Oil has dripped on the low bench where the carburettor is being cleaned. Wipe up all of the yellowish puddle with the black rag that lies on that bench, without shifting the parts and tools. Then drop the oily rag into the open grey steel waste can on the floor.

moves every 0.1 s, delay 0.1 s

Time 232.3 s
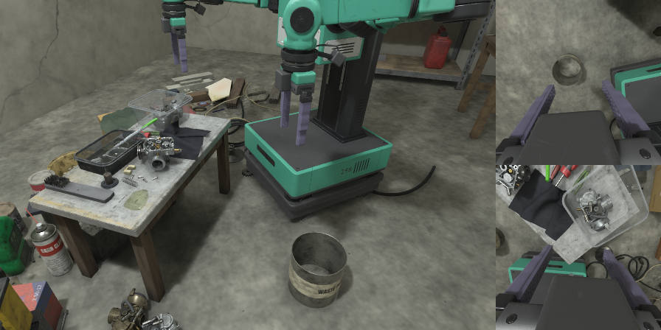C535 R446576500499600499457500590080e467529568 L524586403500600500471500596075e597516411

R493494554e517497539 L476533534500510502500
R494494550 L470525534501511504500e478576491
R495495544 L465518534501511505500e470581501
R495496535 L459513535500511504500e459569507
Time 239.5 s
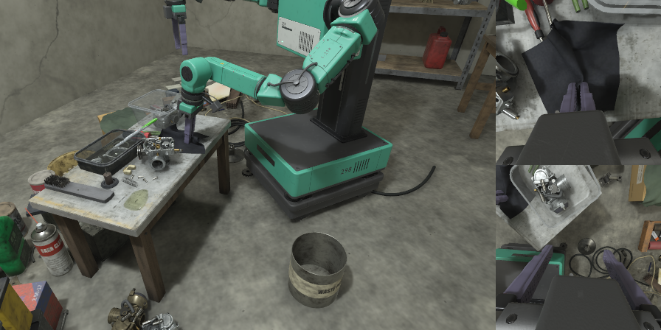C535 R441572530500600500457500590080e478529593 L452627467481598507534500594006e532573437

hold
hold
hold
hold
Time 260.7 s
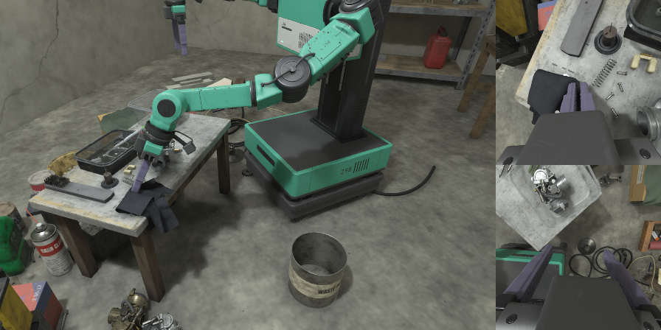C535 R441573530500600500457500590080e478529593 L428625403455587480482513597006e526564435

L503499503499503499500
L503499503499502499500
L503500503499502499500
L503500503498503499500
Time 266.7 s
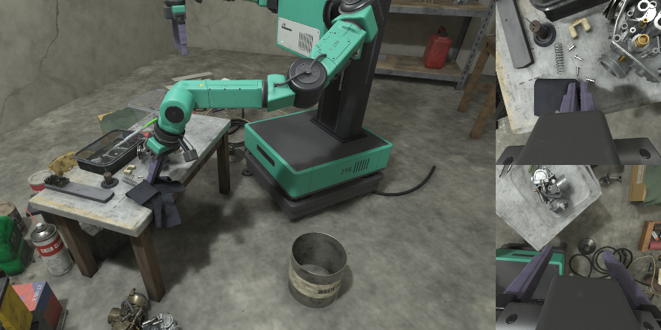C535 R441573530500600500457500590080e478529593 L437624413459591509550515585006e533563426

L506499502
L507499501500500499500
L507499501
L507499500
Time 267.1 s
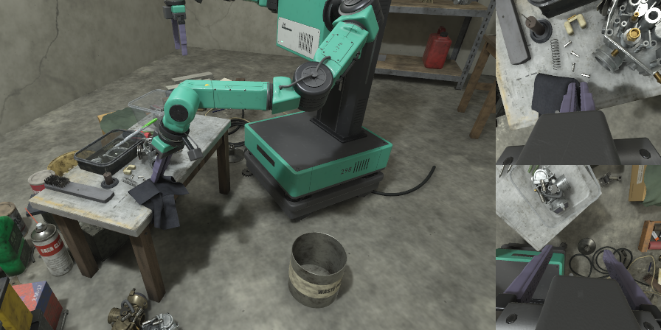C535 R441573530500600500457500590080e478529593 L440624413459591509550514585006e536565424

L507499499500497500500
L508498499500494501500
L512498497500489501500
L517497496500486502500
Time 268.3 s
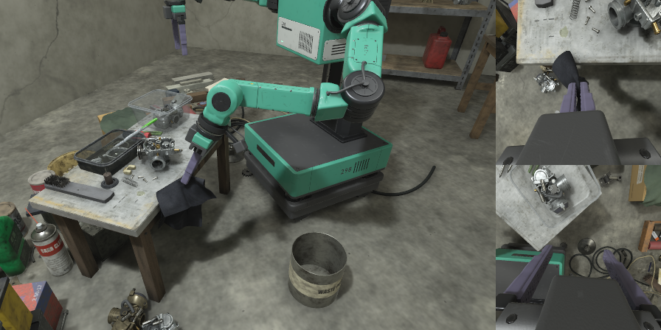C535 R441573530500600500457500590080e478529593 L461618403455589495521516597006e561566413

L500500500
L500500500
hold
hold
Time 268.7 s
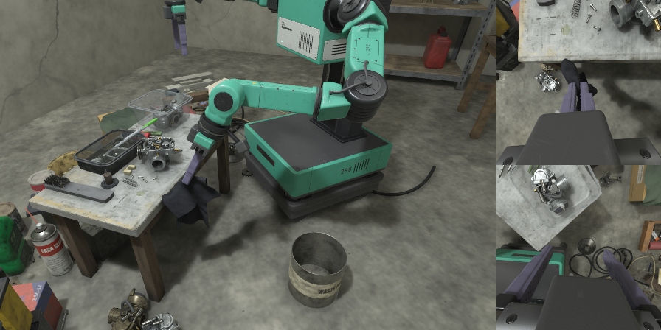C535 R441573530500600500457500590080e478529593 L462617403455589495521516597006e563566413

hold
hold
hold
hold
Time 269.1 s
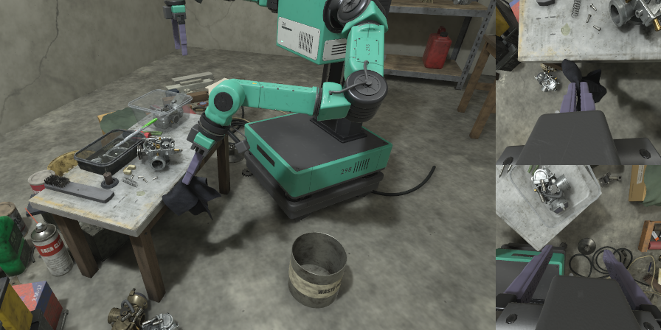C535 R441573530500600500457500590080e478529593 L462618403455589495521516597006e563566413

hold
hold
hold
hold
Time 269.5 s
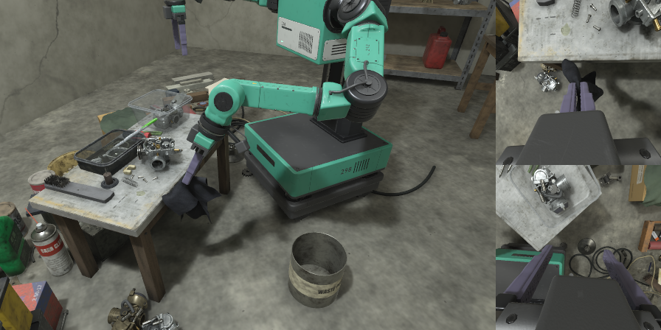C535 R441573530500600500457500590080e478529593 L462618403455589495521516597006e563566413

hold
hold
hold
hold
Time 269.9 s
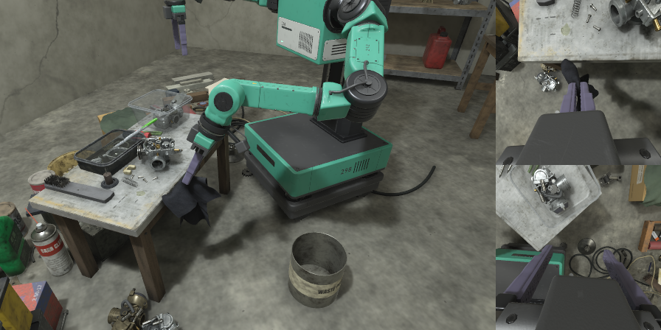C535 R441573530500600500457500590080e478529593 L462618403455589495521516597006e563566413

hold
hold
hold
hold
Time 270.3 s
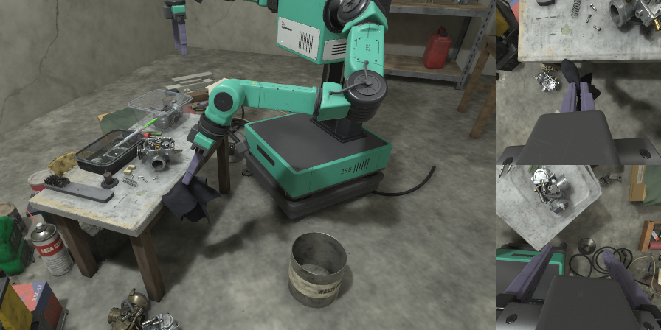C535 R441573530500600500457500590080e478529593 L462618403455589495521516597006e563566413

hold
hold
hold
hold
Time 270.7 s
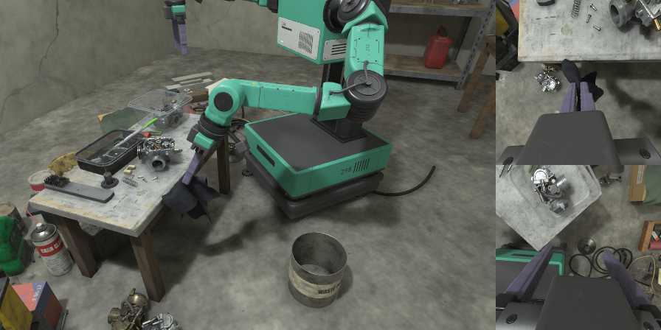C535 R441573530500600500457500590080e478529593 L462618403455589495521516597006e563566413

hold
hold
hold
hold
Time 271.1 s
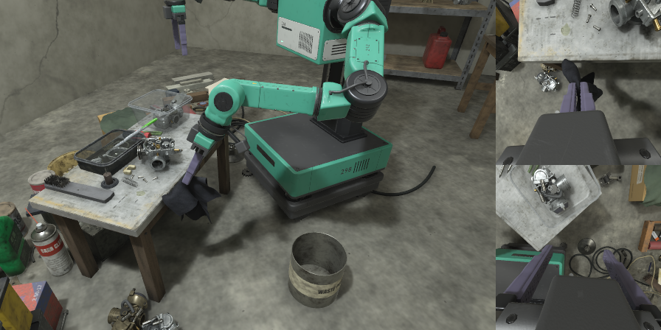C535 R441573530500600500457500590080e478529593 L462618403455589495521516597006e563566413

hold
hold
hold
hold
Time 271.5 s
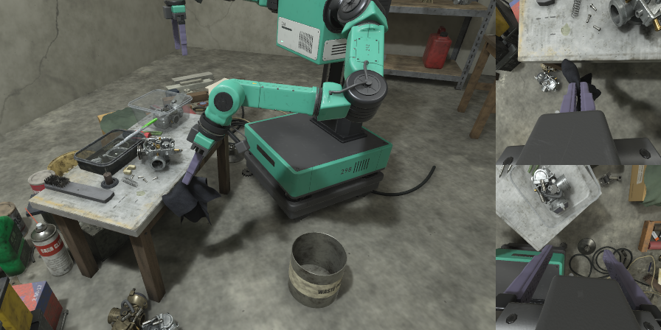C535 R441573530500600500457500590080e478529593 L462618403455589495521516597006e563566413

hold
hold
hold
hold
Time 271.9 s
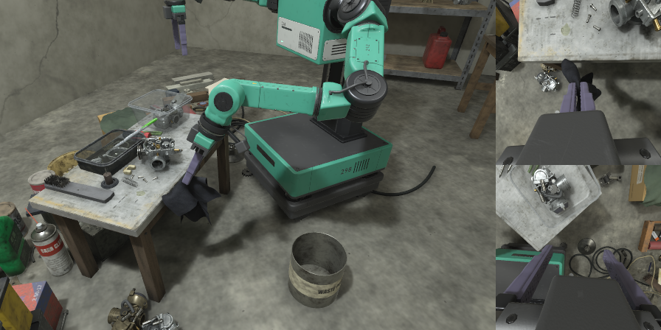C535 R441573530500600500457500590080e478529593 L462618403455589495521516597006e563566413

hold
hold
hold
hold
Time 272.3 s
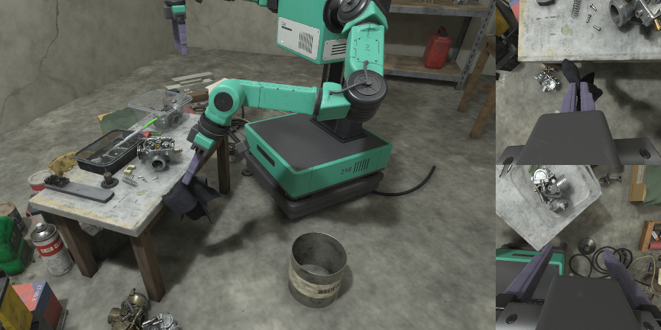C535 R441573530500600500457500590080e478529593 L462618403455589495521516597006e563566413

hold
L494497488499496501500
L488494475499491501500
L482492466498487502500
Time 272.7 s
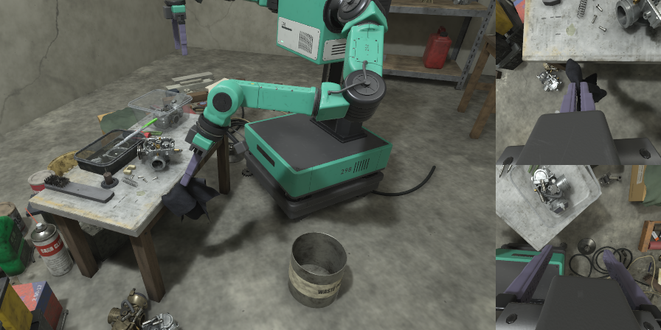C535 R441573530500600500457500590080e478529593 L460617399455589493517517597006e562566413

L478492462498485502500
L472494463498489502500
L467498470499495501500
L464503484
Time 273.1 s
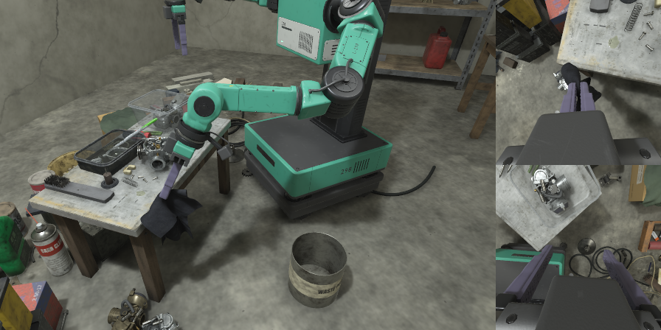C535 R441573530500600500457500590080e478529593 L450615384455588484500518598006e550565416

L465507498
L470511511
L475512519
L481510520
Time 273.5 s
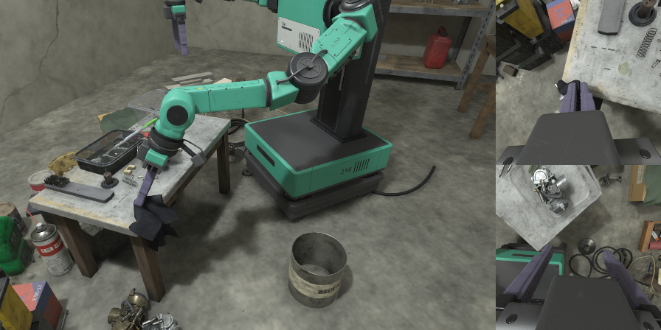C535 R441573530500600500457500590080e478529593 L437619384455588484500518598006e532560424

L485508518
L488507515
L490506515
L492505515
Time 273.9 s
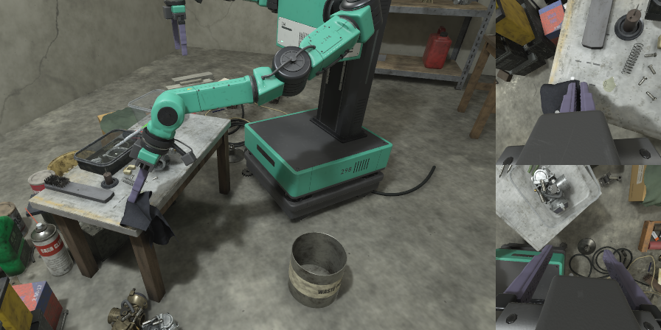C535 R441573530500600500457500590080e478529593 L431622391455588483499518598006e525558432

L493504515
L495503514
L497502512
L498501512
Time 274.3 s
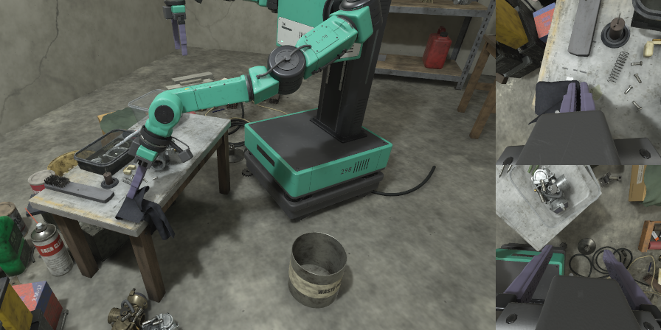C535 R441573530500600500457500590080e478529593 L428624397455588483499519598006e522559435

L499500512
L501499510500502500500
L503500509500505499500
L503500508501509499500
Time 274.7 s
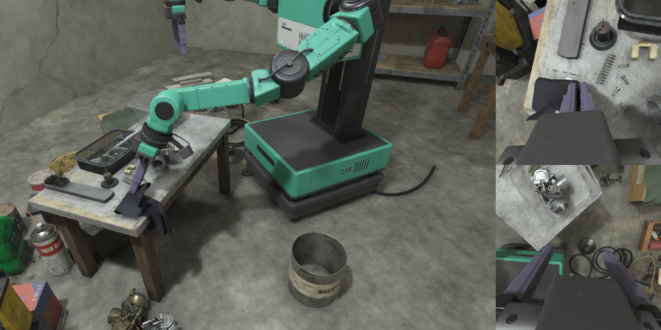C535 R441573530500600500457500590080e478529593 L428624402455588484501519598006e524561435

L504500508502512499500
L505500507502513498500
L506500507502513498500
L506499507502513498500
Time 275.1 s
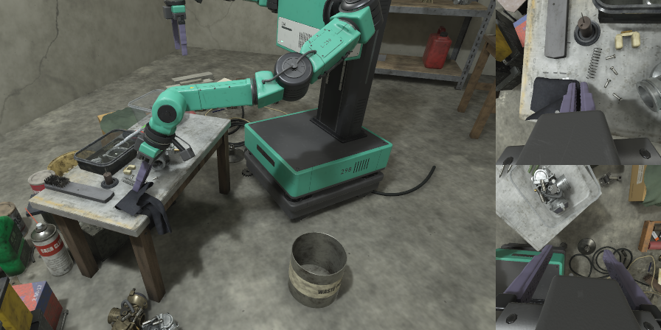C535 R441573530500600500457500590080e478529593 L429625405455589494518516597006e526562433

L507500507502512498500
L505499505501509499500
L504499505501506499500
L503499505
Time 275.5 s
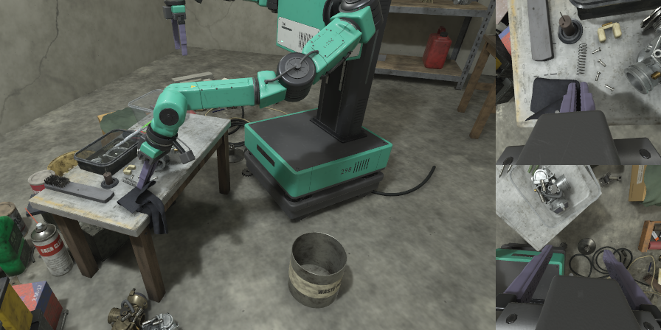C535 R441573530500600500457500590080e478529593 L432625407456590502533514593006e527561431

L503499505
L504500504
L504500504
L503500504
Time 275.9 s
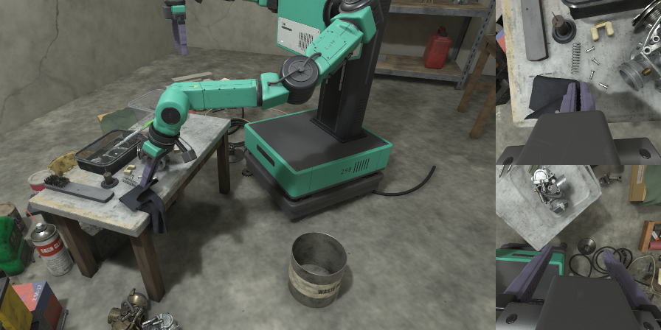C535 R441573530500600500457500590080e478529593 L433625409457590503534513593006e529563429

L503499504e507502494
L503499504e507501494
L504499505
L504499504
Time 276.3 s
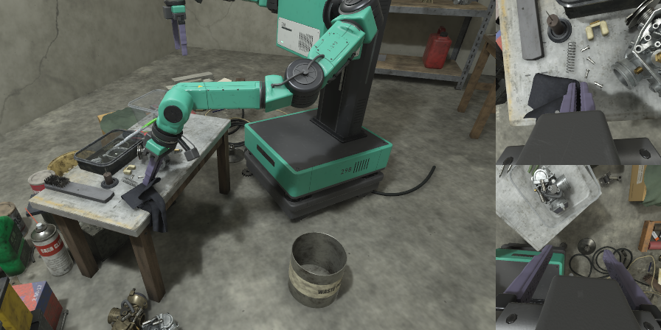C535 R441573530500600500457500590080e478529593 L435625411457590503534513593006e532564427

L503500503
L503500503
L504499503
L504499502
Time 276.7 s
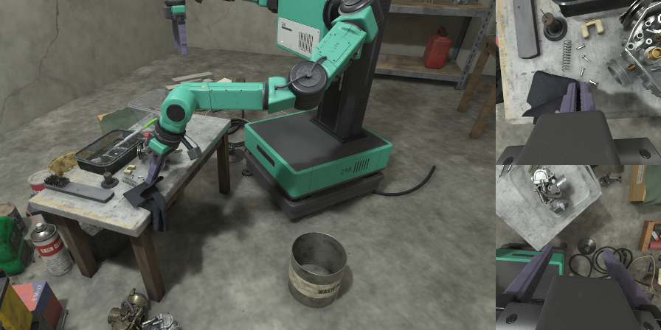C535 R441573530500600500457500590080e478529593 L436625412457590503534513593006e534565426

L503500502
L503500502
L504499502
L504499502
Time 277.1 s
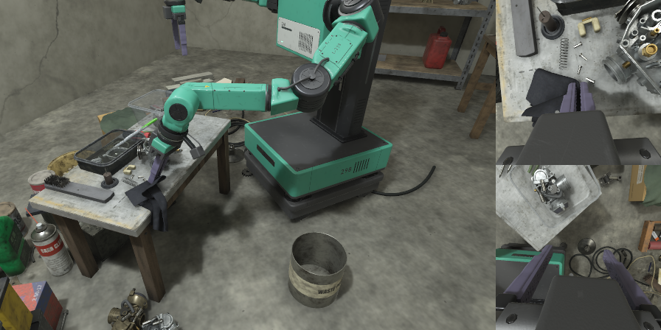C535 R441573530500600500457500590080e478529593 L437625413457590503534513593006e536566426

L503499502
L503499502
L504499501
L504499501
